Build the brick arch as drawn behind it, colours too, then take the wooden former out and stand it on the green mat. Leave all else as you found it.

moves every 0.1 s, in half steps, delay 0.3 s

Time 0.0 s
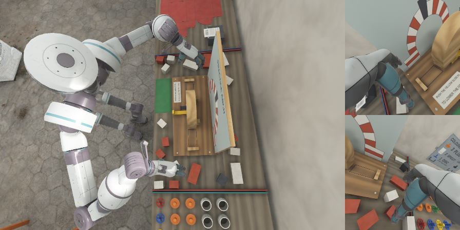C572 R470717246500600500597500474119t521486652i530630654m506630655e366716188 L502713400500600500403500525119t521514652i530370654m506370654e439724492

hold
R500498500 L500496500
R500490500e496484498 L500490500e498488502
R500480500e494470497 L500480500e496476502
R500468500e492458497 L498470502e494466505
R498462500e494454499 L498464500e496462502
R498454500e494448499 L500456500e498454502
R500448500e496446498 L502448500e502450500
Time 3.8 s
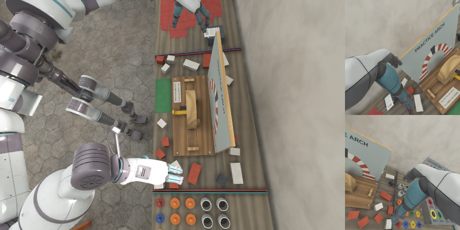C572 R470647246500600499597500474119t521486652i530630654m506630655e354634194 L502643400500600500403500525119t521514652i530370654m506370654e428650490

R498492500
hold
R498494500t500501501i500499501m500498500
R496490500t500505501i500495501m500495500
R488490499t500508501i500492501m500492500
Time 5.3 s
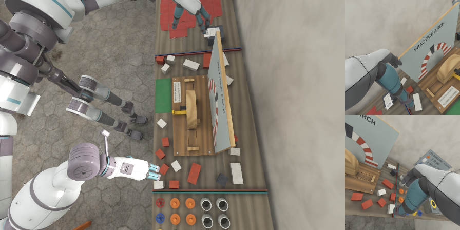C572 R448669245500600493596498474081t522506653i530607655m506608654e332633189 L502643400499600500403499525119t521514652i530370654m506370654e429650490

R421580495496496498500t500501500i500499500m500499500
R421564487496492496500t500501500i500499500
R423532475499482492500i500501500
R429504466503474488500
R432484458505468486500e374364533
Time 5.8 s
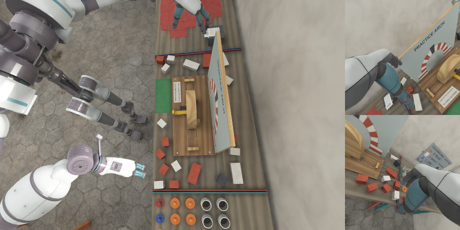C572 R428690244501599488597496475073t521511653i530604655m506605654e311626188 L502643400499600500403499525119t521514652i530370654m506370654e429650490

R432474454509464483500t500501500e370376550
R433466448510462481500e377388561
R444468453511468485500e413398556
R460476461509476489500e455414540
R473484470507480491500e489422529
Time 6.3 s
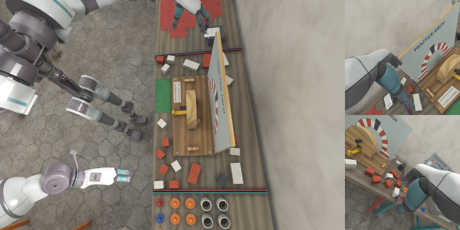C572 R410690235515599492599485501074t521511653i530605655m506605654e282598194 L502643400499600500403499525119t521514652i530370654m506370654e429650490

R477482472505484492500
R476484474505484493500
R476484476505484493500
R483484471505484493500
R495488468508484495500e575420509
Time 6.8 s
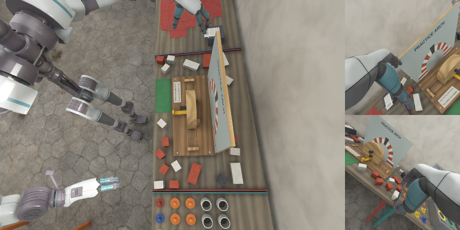C572 R400684227525597502595475519073t521511653i530605655m506605654e270575205 L502644400499600500403499525119t521514652i530370654m506370654e429650490

R505488463508482497500e585432505
R533496467508486501500
R569506468507492505500
R592512472505498510500
R598512473501500510500
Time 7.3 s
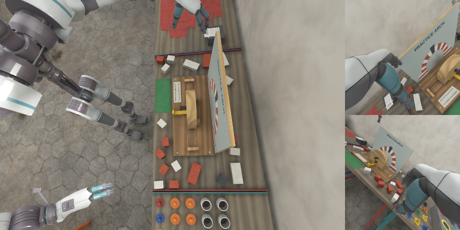C572 R398681220528595511590470531073t521511653i530605655m506605654e285553209 L502643400500600500403500525119t521514652i530370654m506370654e429650490

R596512475501502510500
R594510478501502508500
R594510478501502508500
R596512475499502508500
R602514473501502510500
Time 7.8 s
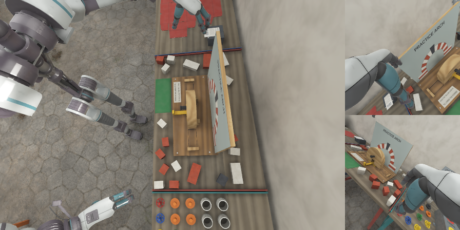C572 R420684214519597515592477532073t521511653i530605655m506605654e311553203 L502643400499600500403499525119t521514652i530370654m506370654e429650490

R608514470501502510500
R616514470501502510500
R618516471501502510500
R620514471501502510500
R618514469501502510500
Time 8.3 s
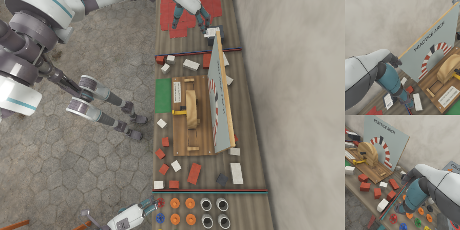C572 R449688207509598517594486532073t521511653i530605655m506605654e350554206 L502643400500600500403499525119t521514652i530370654m506370654e429650490

R618514467499502510500
R616516470499502508500e607560533
R610518472501502508500e588570524
R592518474501502506500e568570516
R566516478498500504500e545560508
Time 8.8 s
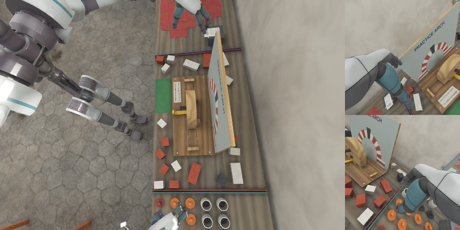C572 R478692200498598518595496531073t521511653i530605655m506605654e385563217 L502643400499600500403499525119t521514652i530370654m506370654e429650490

R541508484498502502500e518540498
hold
hold
hold
hold
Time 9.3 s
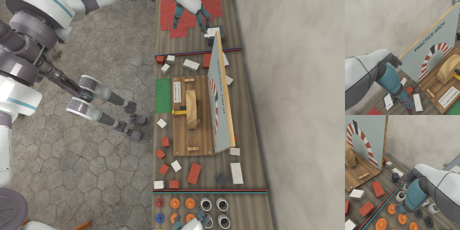C572 R493696196493598519595500531073t521511653i530605655m506605654e395576220 L503643400500600500403500525119t521514652i530370654m506370654e429650490

hold
B502497505
B506490515
R502500498 B511482527
B516475536
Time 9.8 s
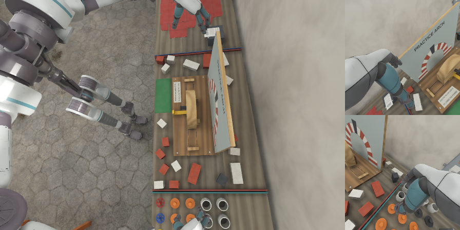C572 R493696196494598519595500530073t521511653i530605655m506605654e395576219 L502643400499600500403499525119t521514652i530370654m506370654e429650490

B519470543
B522467548
B522466550
B521468549
B518472543
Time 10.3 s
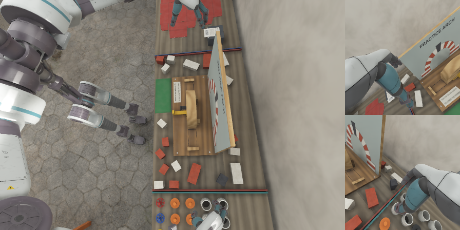C572 R514696203492598518591500541073t521511653i530605655m506605654e412576215 L500643406500600500401500514119t521514652i530370654m506370654e419650488

B515477535
B511483525
B506491514
hold
hold
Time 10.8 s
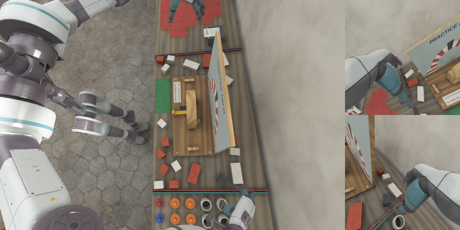C572 R542696215489598517584500554073t521511653i530605655m506605654e440576213 L498643415500600500400500499119t521514652i530370654m506370654e403650483

hold
hold
hold
hold
hold
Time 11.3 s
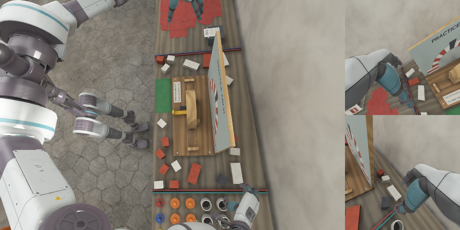C572 R544695218489598516583500556073t521511653i530605655m506605654e444576213 L497643416500600500400500497119t521514652i530370654m506370654e401650482

hold
hold
hold
R490502500502504498500 L510514510t500498501i500502501m500502500
R477506502505508497500 L523530519500498500500t500495501i500505501m500506500
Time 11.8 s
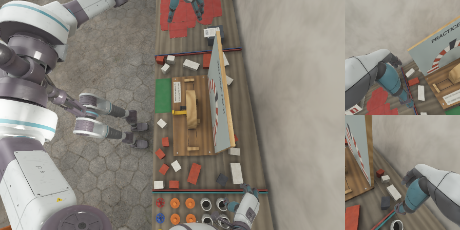C572 R544696217489598516583500555073t521511653i530605655m506605654e444576212 L497643416499600500400499497119t521514652i530370654m506370654e401650482

R456520504509514496500 L536552534500496500500t500492501i500508501m500509500
R435534508511520494500 L545566543500494500500t500491501i500509500m500510500
R417550508516526491500 L551576553500494500500t500490500i500509500m500510500
R411552509516528489500 L553578553500494498500t500490500i500510500m500510500
R413544506514528489500 L550572548500494498500t500489500i500510500m500510500
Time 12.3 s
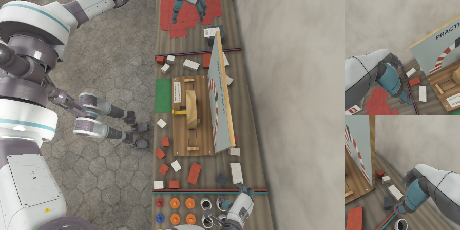C572 R539698218493597521587496549073t521511653i530605655m506605654e440574208 L502651421499600500400499496108t522506653i530378655m506378654e399652482

R420526503512528490500 L545566539500494498500t500496500i500501500m500501500
R427510500510526492500 L544560535t500501500i500499500m500501500
R427498498507526495500 L543560531500496498500t500499500i500502500m500503500
R429488497505526495500 L542560526500496498500t500496500m500505500
R430482495505524495500 L539556522500494498500i500504500m500505500
